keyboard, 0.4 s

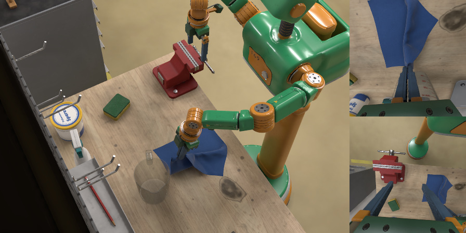R 73 1330 1132, 0 100 0, 49 0 -87, 80. L 15 1502 807, -18 98 -2, 48 7 -88, 2. Camera 1602, 0 84 54, 100 0 0

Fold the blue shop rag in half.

L> a30 f17 w36 k1 j4 x2
